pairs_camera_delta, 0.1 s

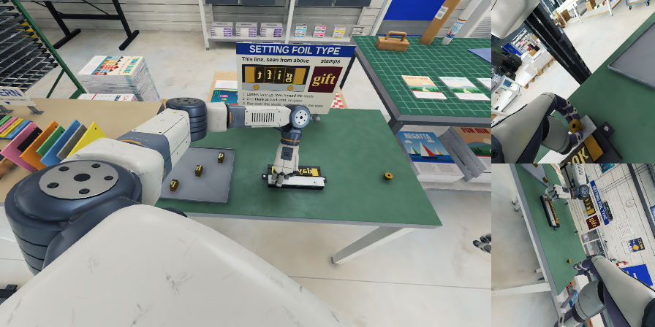R 524 214 388, 34 33 88, -41 -79 45, 96, tips 15 -12 123, 21 106 124, 4 106 125, -13 107 122, -28 104 102. L 114 49 706, 0 60 80, 24 -78 58, 19, tips 16 -29 124, 24 -63 125, 6 -64 125, -10 -43 56, -22 -42 51. Base. Head 37 54. Camera 649, 0 -59 -81

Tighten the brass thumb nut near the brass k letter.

R: position x=+0 y=+0 z=+1 thumb thumb_x=+0 thumb_y=+0 thumb_z=+0 index index_x=+0 index_y=+0 index_z=+0 | L: position x=+1 y=+0 z=+0 rotation rx=+0.3 ry=-4.6 rz=-5.8 grip=+4 thumb thumb_x=+0 thumb_y=+3 thumb_z=+0 index index_x=+0 index_y=-3 index_z=+0 middle middle_x=+0 middle_y=-3 middle_z=+0 ring ring_x=+0 ring_y=+0 ring_z=+0 little little_x=+0 little_y=+0 little_z=+0 | head pan=+0.1 tilt=-0.2
